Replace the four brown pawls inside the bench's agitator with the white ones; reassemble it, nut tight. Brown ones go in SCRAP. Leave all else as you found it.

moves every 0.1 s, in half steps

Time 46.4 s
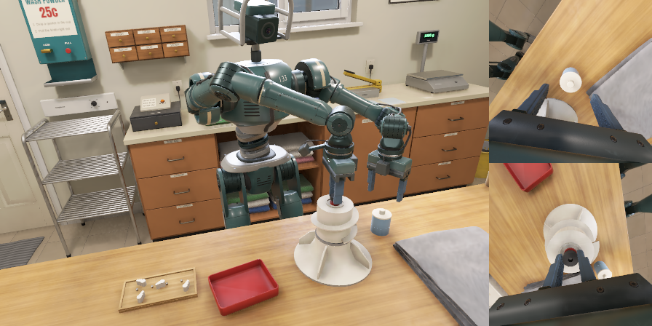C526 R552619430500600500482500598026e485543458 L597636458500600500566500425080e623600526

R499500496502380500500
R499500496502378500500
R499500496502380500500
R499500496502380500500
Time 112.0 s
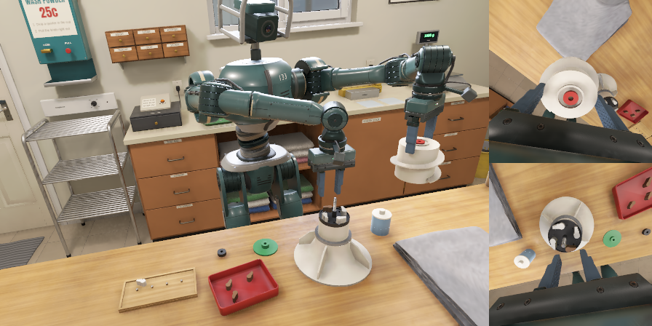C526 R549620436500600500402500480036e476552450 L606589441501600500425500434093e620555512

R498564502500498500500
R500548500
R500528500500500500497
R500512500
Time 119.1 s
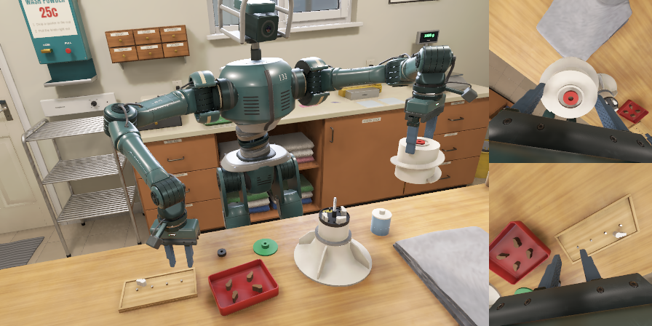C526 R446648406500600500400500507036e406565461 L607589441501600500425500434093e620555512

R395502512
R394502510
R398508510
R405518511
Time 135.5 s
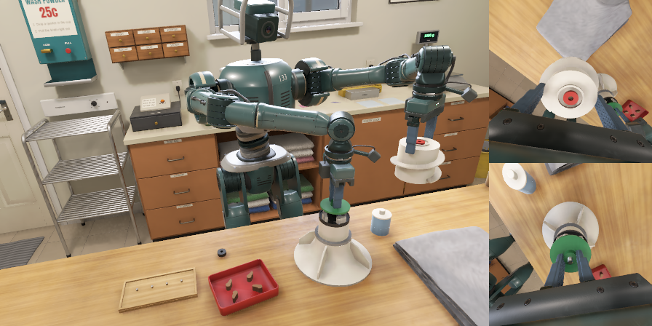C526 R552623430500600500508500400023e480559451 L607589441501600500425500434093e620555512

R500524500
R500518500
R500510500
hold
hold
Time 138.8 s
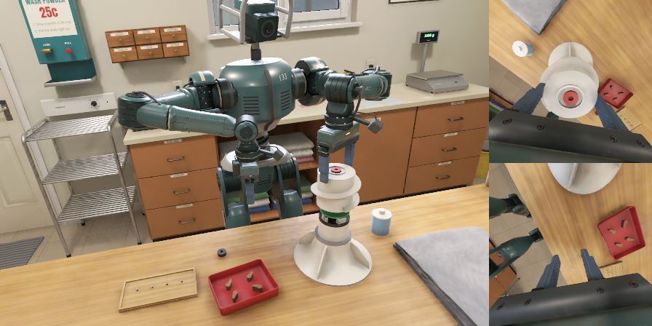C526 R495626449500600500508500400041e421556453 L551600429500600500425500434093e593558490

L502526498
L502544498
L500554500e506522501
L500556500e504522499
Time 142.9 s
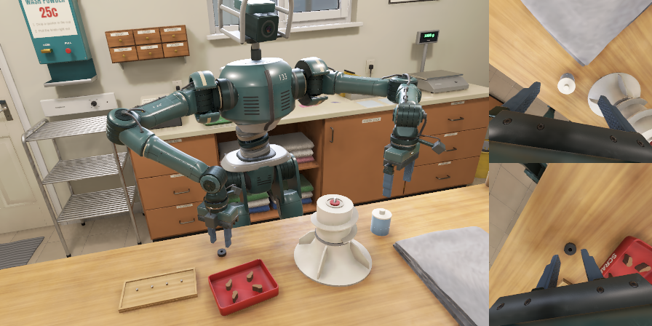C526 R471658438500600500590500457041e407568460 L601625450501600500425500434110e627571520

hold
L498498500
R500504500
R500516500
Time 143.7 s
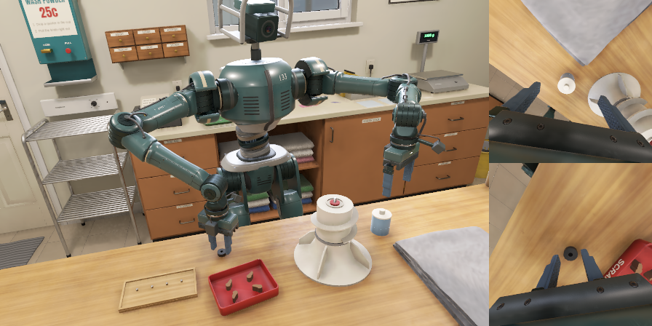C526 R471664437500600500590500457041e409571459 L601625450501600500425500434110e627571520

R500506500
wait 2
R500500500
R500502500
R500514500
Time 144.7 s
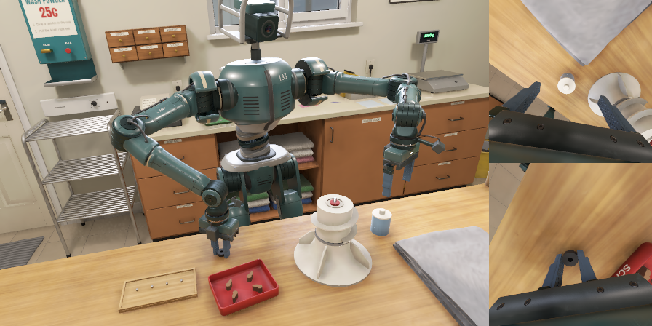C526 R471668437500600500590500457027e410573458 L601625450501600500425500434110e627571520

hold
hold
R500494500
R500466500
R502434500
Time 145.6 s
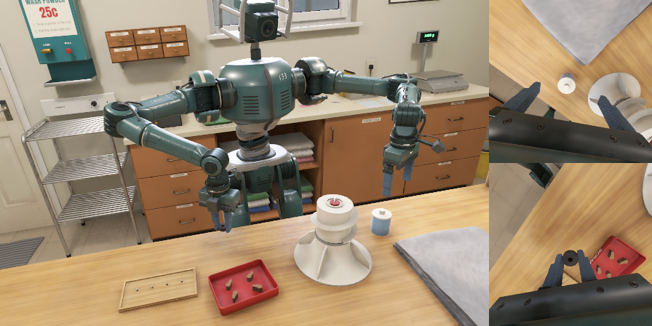C526 R476642437501600500594499465027e407563461 L601624450501600500425500434110e627570520

R578424491500464502500
R585430490500460500500
R588432492500458500500
R588432492502460500500
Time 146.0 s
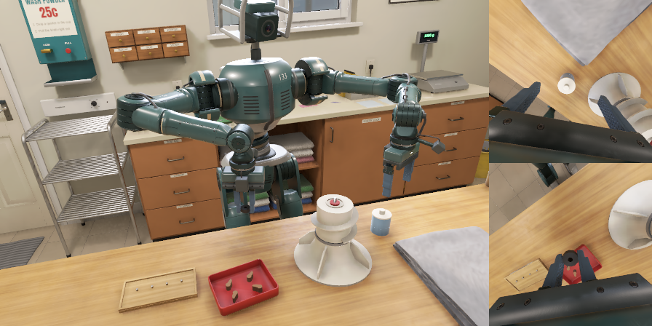C526 R494627435500600500600500494027e420557453 L601625450501600500425501434110e627570520

R590434492502460500500e579466475
R591436490500458498500e582466481
R593444489500458498500
R598450491500460500500
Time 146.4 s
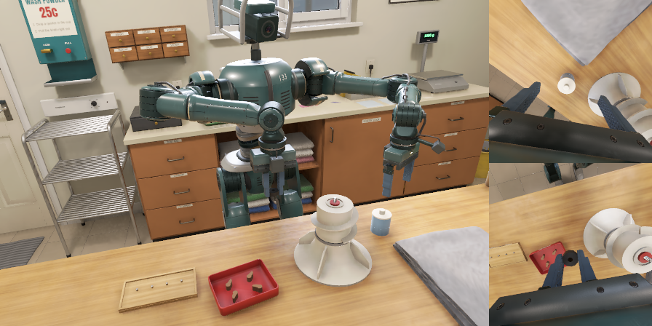C526 R514613433500600500597500526027e438551449 L601625450501600500425500434110e627571520

R602456490500460500500
R604462490500458500500
R604466490500458498500
R604468490500460498500
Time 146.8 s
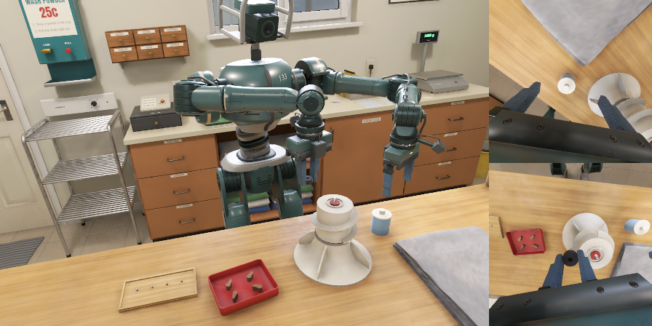C526 R537605432500600500584500554027e460549448 L601625450501600500425500434110e627571520

R596472491500464498500
R582482493500468500500
R554510493498478500500
R524532495498490498500
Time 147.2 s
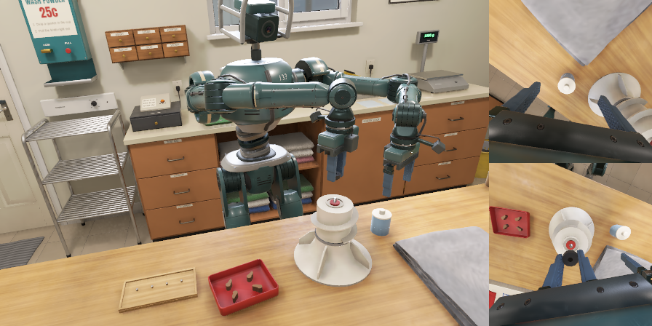C526 R552604430499600500571500570027e479550452 L601625450501600500425500434110e627571520

R506528497
hold
hold
hold
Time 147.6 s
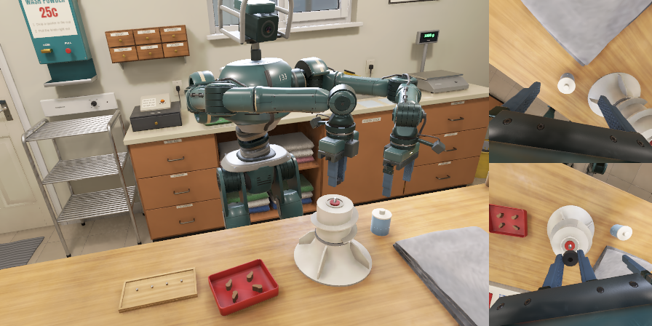C526 R552607430500600500571500570027e480552452 L601625450501600500425500434110e627571520

R498524498
R498546498e499514496
R498548498
R500538500
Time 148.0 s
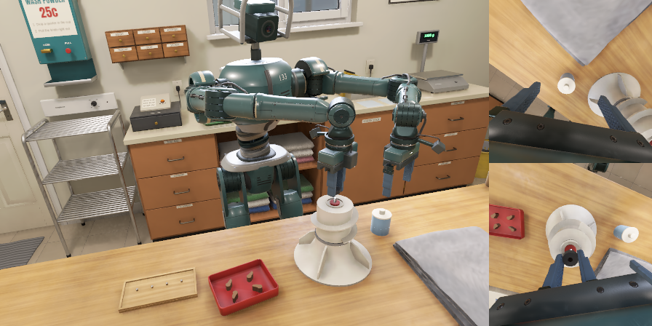C526 R552614430500600500571500570027e479555451 L601625450501600500425500434110e627571520

R500530500
R500524500
R500514500
hold
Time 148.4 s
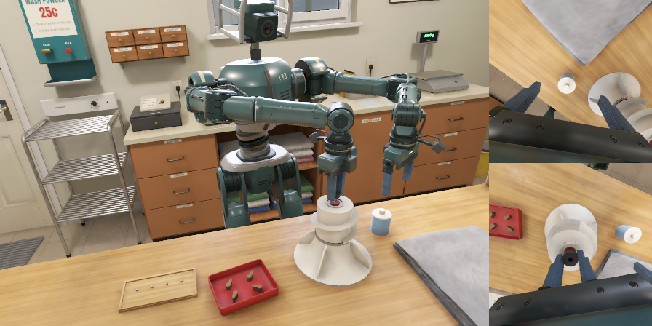C526 R552617430501600499571500570027e479556451 L601624450501600500425500434110e627571520

hold
R500510500
R500506500
R500504498
hold
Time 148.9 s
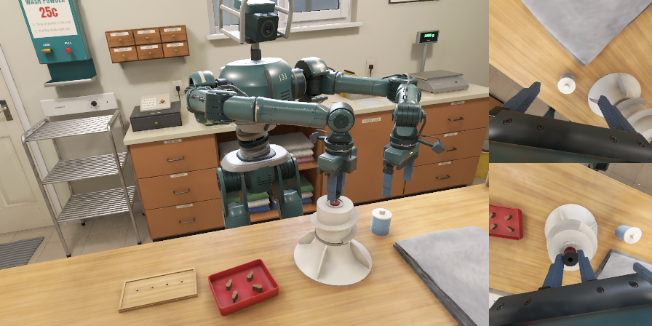C526 R552617430500600500571500570027e479556451 L601625450501600500425500434110e627571520

hold
R502504498
R502504500
R502504502
hold
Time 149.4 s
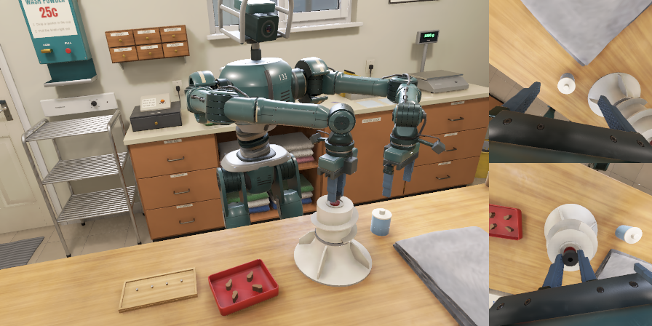C526 R552618430500600500571500570027e480557451 L601625450501600500425500434110e627571520

R501498504
R499498504
hold
R497498505
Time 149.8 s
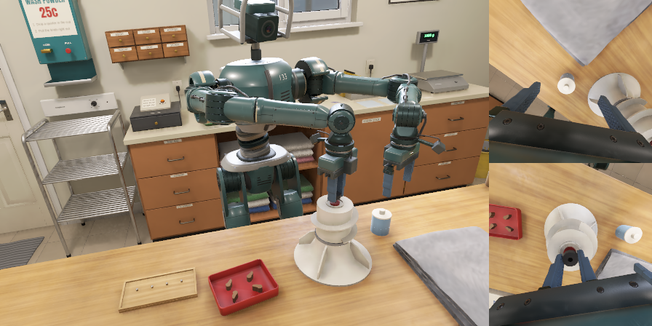C526 R552618430501600499571500570027e479557451 L601625450501600500425500434110e627571520

hold
R496498503
hold
R496500503
R496500501
hold
R498500500
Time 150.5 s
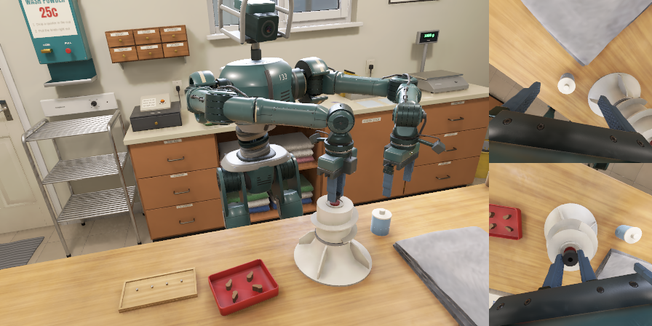C526 R552618430501600500571500570027e479557451 L601625450501600500425500434110e627571520

hold
R498500502
R498504502
R498508502
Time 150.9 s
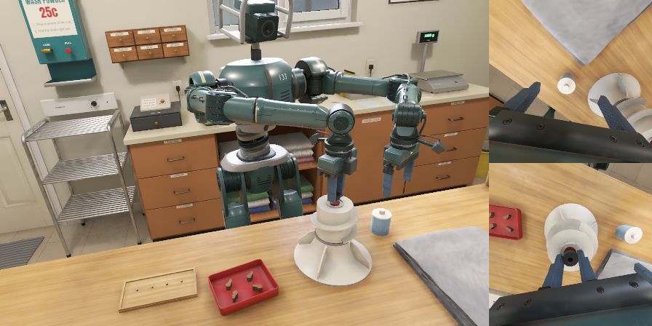C526 R552618430501600500571500570027e479557451 L601625450501600500425500434110e627571520

R498508502
hold
hold
hold
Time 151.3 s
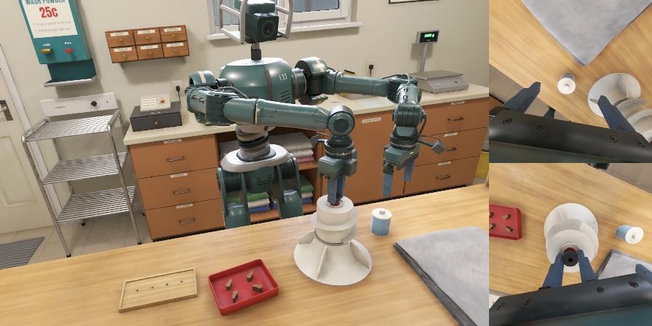C526 R552619430501600499571500570026e479557451 L601625450501600500425500434110e627571520

R498500502500550502500
R498500502500600502500
R498500502500618500500
R498500502498620502500
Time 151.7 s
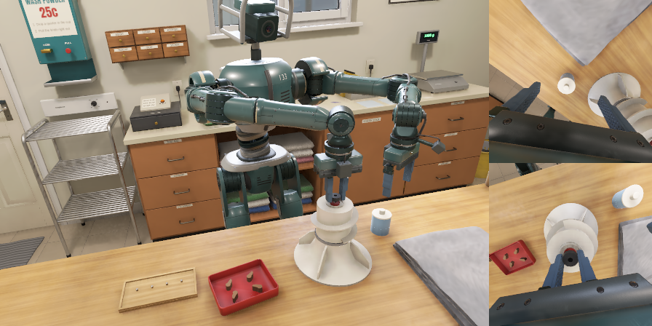C526 R552619430501600500600499509026e480557451 L601625450501600500425500434110e627571520

R498500502498620502500
R498500502498620500500
R498500502498620502500e505482505
R500498502498620502500
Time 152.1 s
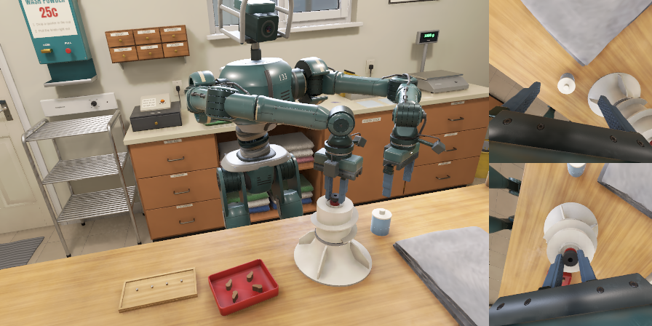C526 R552619430500600500569500427026e480554451 L601625450501600500425500434110e627571520

R500498502498620500500
R500498502498620500500
R500498502498620500500
R500498502498620500500
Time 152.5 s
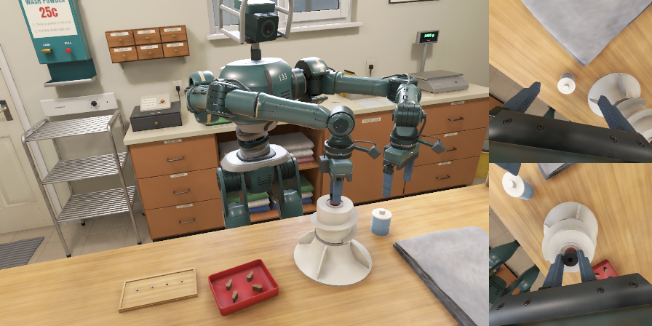C526 R552619430500600501486501401026e481552452 L601625450501600500425500434110e627571520

R500498502498618500500
R500498500496618503500
R500498500496620503500
R500498500496620503500e507480509
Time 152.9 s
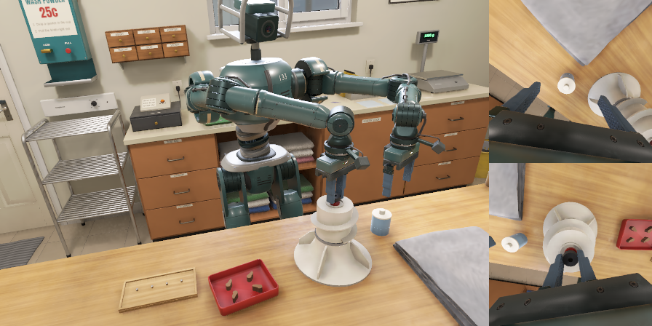C526 R552619430501600501414501449026e481550453 L601625450501600500425500434110e627571520

R500498500498620502500
R500498500498620502500
R500498500498620502500
R500498500498620502500
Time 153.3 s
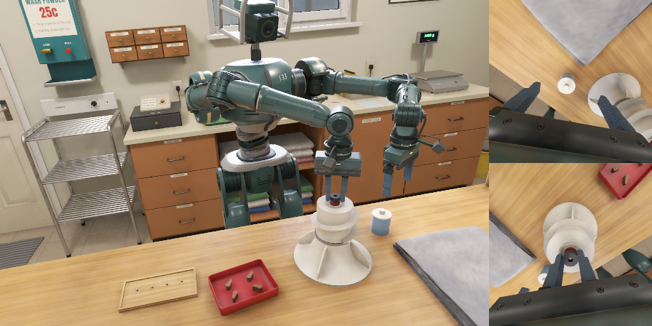C526 R552619430501600500406501535026e482547454 L601625450501600500425500434110e627571520

R500498500498620502500
R500498500498620502500e514478512
R500498500498618502500
R500498500498612502500
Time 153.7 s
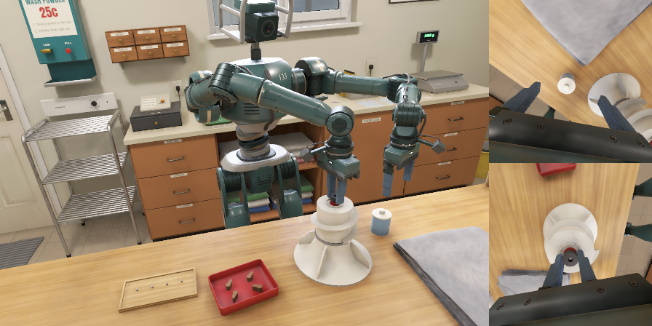C526 R552619430500600500468500595026e485543456 L601625450501600500425500434110e627570520

R500496500500570502500
R500496502500524500500
R500496502500504500500
hold
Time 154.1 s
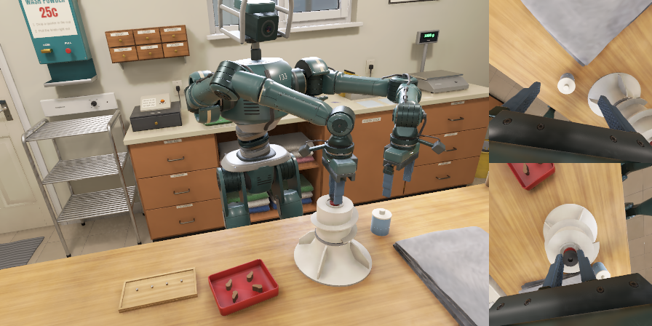C526 R552620430500600500489500599026e485542457 L601625450501600500425500434110e627571520

R500496502500500500510
hold
R498498500
hold
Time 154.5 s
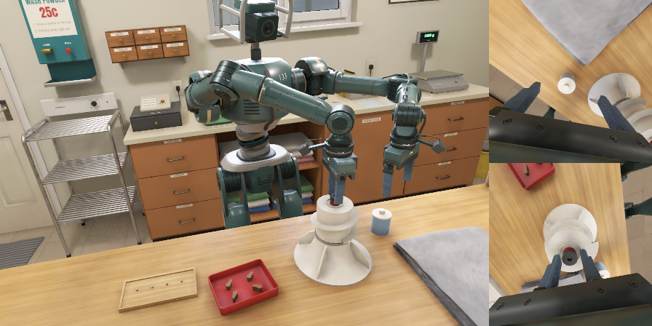C526 R552619430500600500489500599036e485541457 L601625450501600500425500434110e627570520

R500502500500492500500
R500500500500450500500
R500498500502406500500
R498498500502384500500
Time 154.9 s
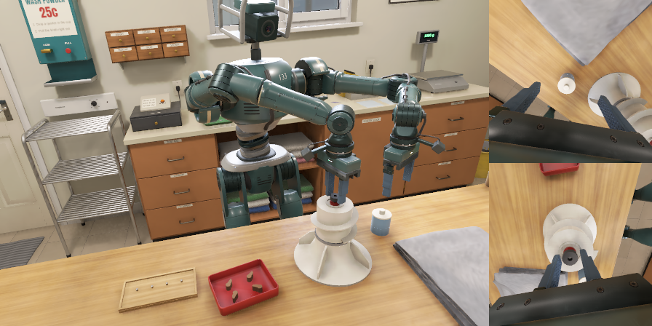C526 R552619430500600500445500583036e484543456 L601625450501600500425500434110e627571520

R500500500500380500500
R500500500500380500500
R500500500502382500500
R500502498502382500500
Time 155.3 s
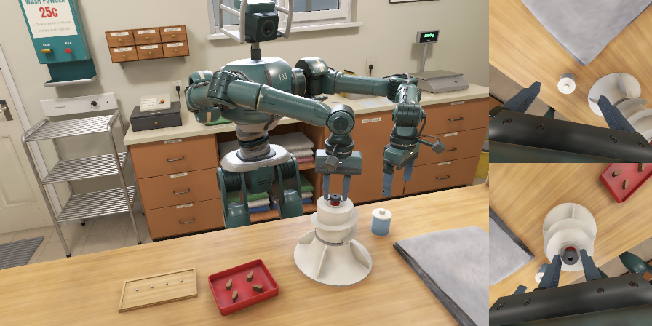C526 R552619430500600500400500509036e483547454 L601625450501600500425500434110e627571520

R500502498502382500500
R500500500502380500500e496506499
R500498500502380500500
R500500500502380500500
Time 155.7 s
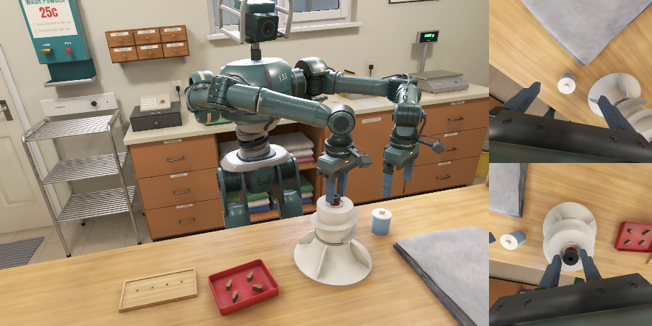C526 R552618430500600500431500428036e482549453 L601625450501600500425500434110e627571520

R500502500502380498500
R500500500502382498500
R500500500502382500500
R500500500502380500500
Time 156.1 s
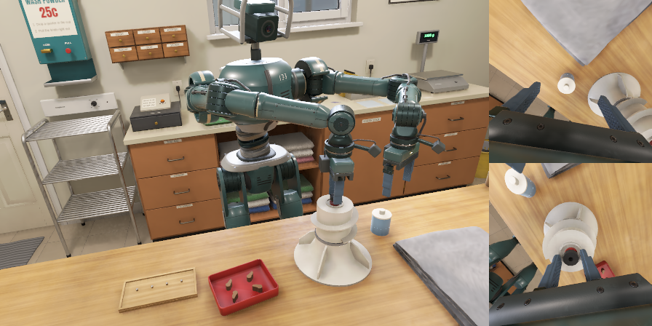C526 R552619430500600500513500401036e481552452 L601625450501600500425500434110e627571520

R500500500502380500500
R500500498500380500500
R500502500502380500500
R500500500502382500500
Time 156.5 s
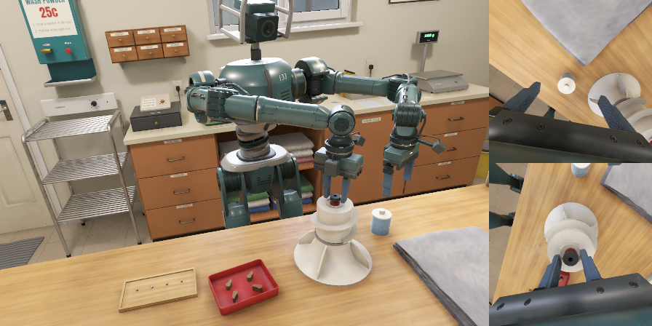C526 R552619430500600500586500449036e480555451 L601625450501600500425500434110e627571520

R500500500502382500500e498500500
R500500502502380500500
R500500502502380500500
R500502500502382500500
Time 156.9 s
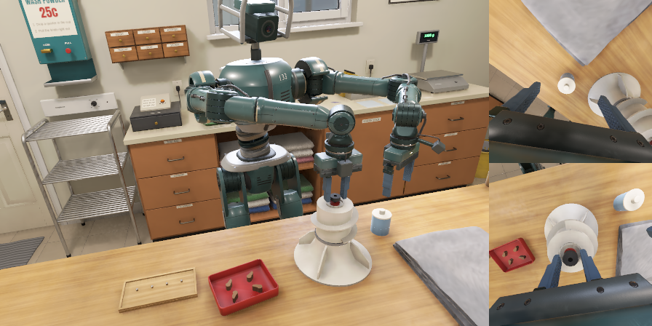C526 R552619430500600500594500535036e480556451 L601625450501600500425500434110e627571520

R500500498502390500500
R500500498502430500500
R500500500500474500464
hold
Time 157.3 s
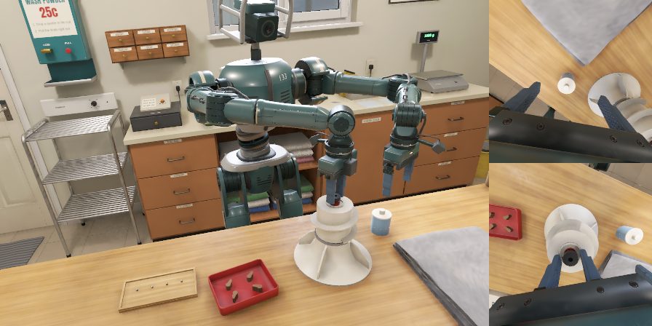C526 R552619430500600500571500571031e480558451 L601625450501600500425500434110e627571520

hold
hold
R500500500500510500500
R500500500500550500500
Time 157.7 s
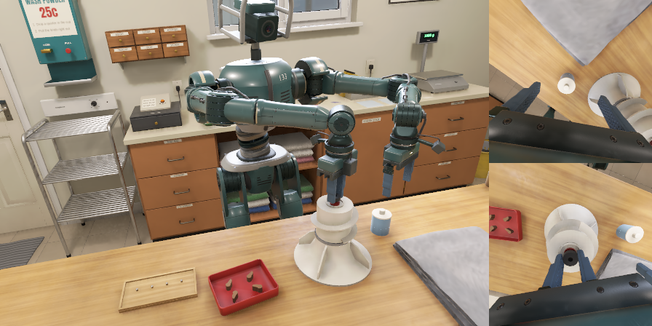C526 R552619430500600500576500565027e480558451 L601625450501600500425500434110e627571520

R500500500498594500500
R500500500498614500500
R500500500498618500500
R500500500498620502500e505488503
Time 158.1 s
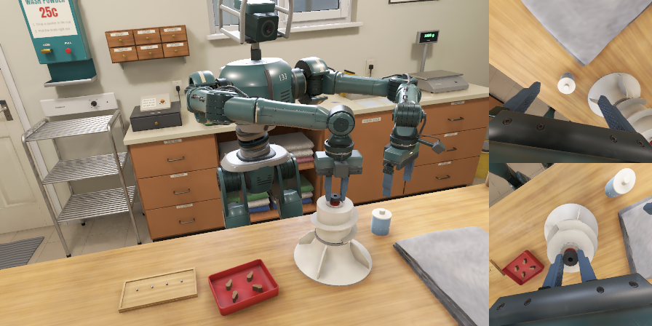C526 R552619430501600500599500486027e480557451 L601625450501600500425500434110e627571520

R500500500498620502500
R500500500498620502500
R500500500498620502500
R500500500498620502500
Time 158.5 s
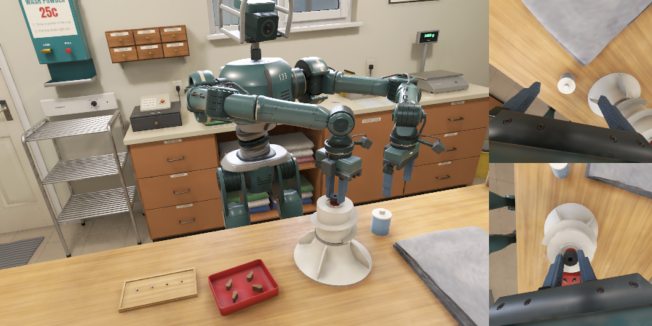C526 R552619430501600500551500414027e480555451 L601625450501600500425500434110e627570520

R500500500498620502500e505480507
R500500500498618502500
R500500500498618502500
R500500500498620502500
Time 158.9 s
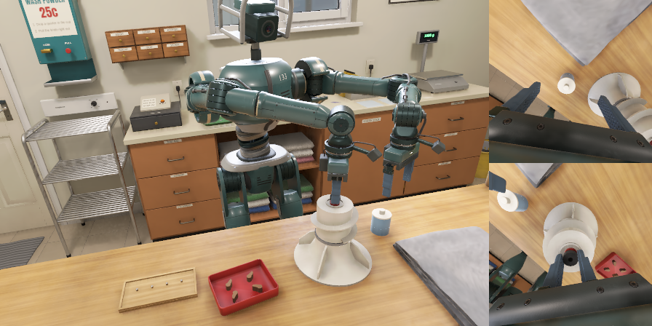C526 R552619430500600501465501406027e481551452 L601625450501600500425500434110e627571520

R500498500496620503500
R500498500496620503500
R500498500496620503500
R500498500496620503500
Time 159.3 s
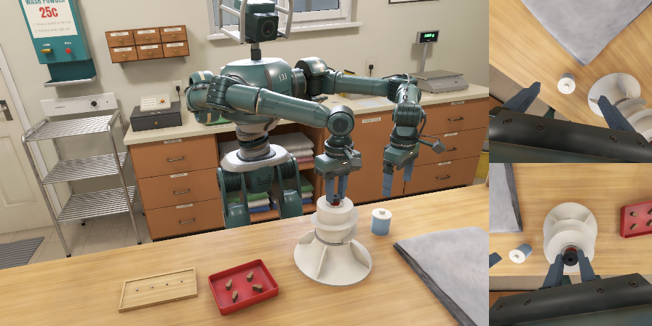C526 R552619430501600501405501469027e482549453 L601625450501600500425500434110e627571520

R500498500498620502500
R500498500498618502500
R500498500498618502500
R500498500498620502500e514478512
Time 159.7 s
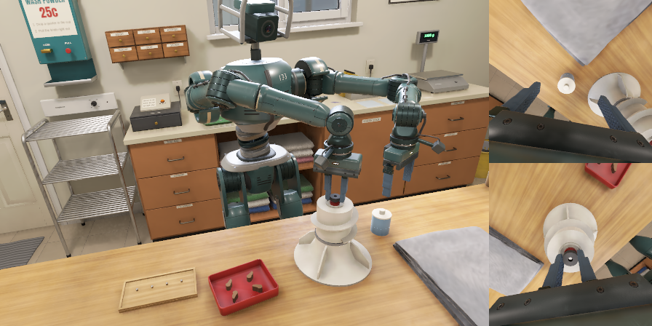C526 R552619430501600500416501555027e482546454 L601625450501600500425500434110e627571520

R500498500498620502500
R500498500498620502500
R502498500500612502500
R502498500500570502500
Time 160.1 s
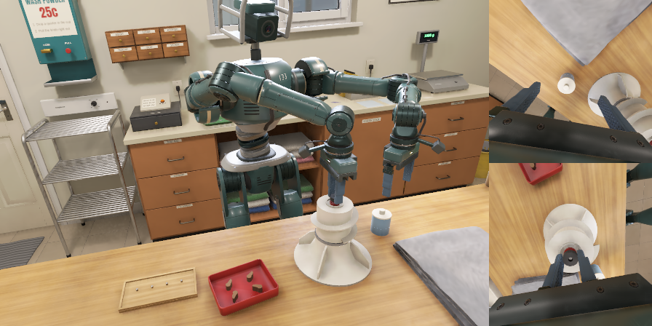C526 R552619430500600500484500599027e485542457 L601625450501600500425500434110e627571520

hold
R502498500500504500500
hold
hold
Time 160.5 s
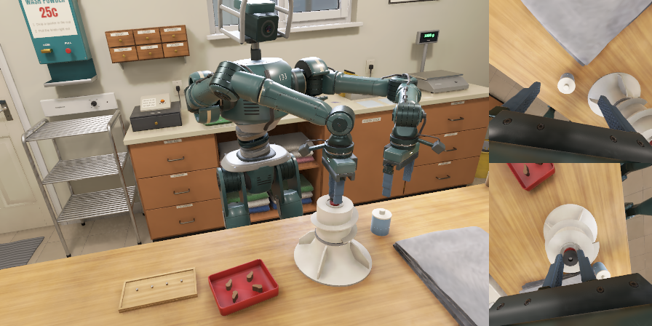C526 R552619430500600500489500599027e485542457 L601625450501600500425500434110e627571520

R502498500500498500510
hold
hold
hold
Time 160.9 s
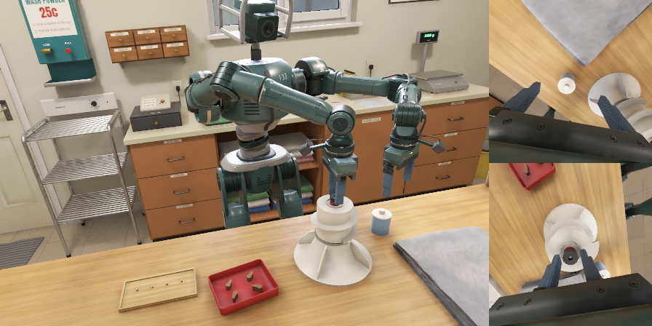C526 R552619430500600500488500599037e485542457 L601625450501600500425500434110e627571520

R498500500500492500500
R498500500500450500500
R500500500502406500500
R500502500502386500500
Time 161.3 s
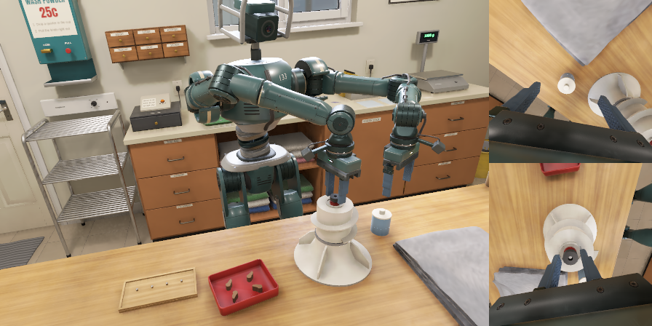C526 R552619430500600500445500583037e484543456 L601625450501600500425500434110e627571520

R500502500502382500500
R498500500502380500500
R500500500502380500500
R500500500502380500500
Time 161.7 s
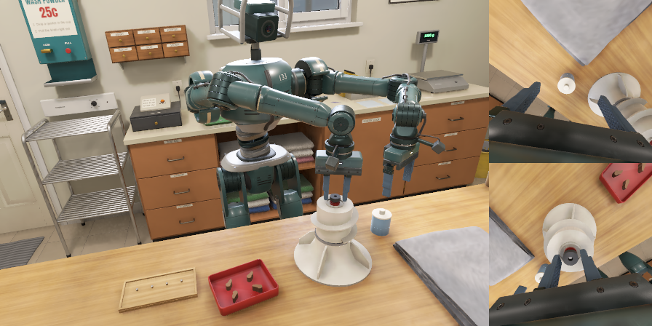C526 R552619430500600500400500508037e483547454 L601625450501600500425500434110e627571520

R500500500502382498500
R500500500502380498500e494504497
R500502500500380500500
R500502500500380500500
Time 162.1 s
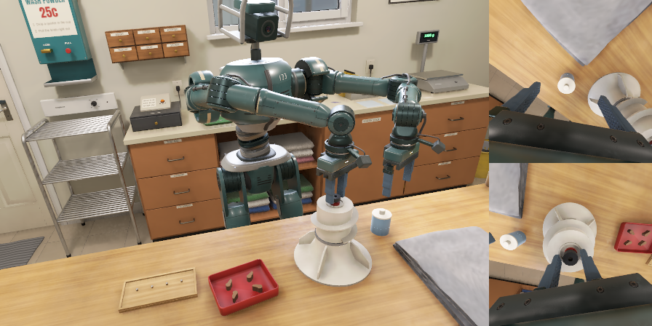C526 R552619430500600500431500428037e482549453 L601625450501600500425500434110e627571520

R500500500502382500500
R500500500502380500500
R500500500502380500500
R500500500502380500500
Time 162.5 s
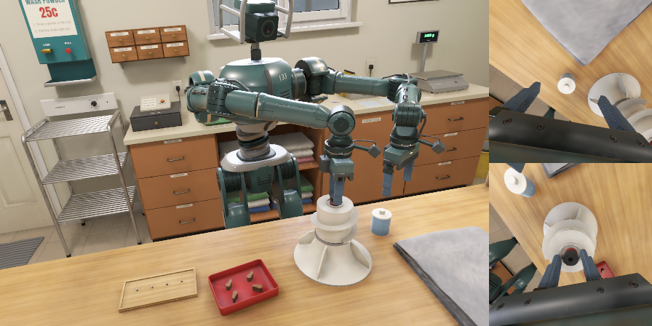C526 R552619430500600500514500401037e481553452 L601625450501600500425500434110e627571520

R500500500502382500500
R500500500502382500500
R500500500502380500500
R500500500502380500500
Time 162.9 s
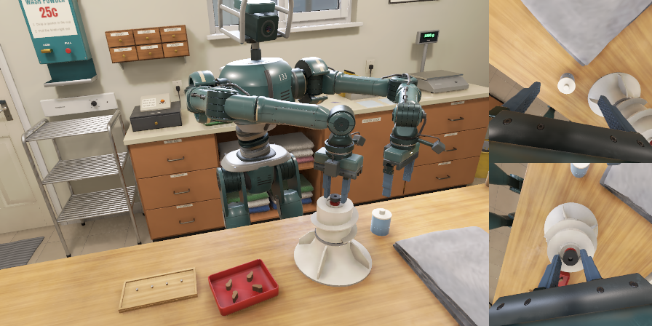C526 R552619430500600500586500448037e480555451 L601625450501600500425500434110e627571520

R500502500502380500500
R500500500502380500500e500502500
R500500500502382500500
R500500500502380500500
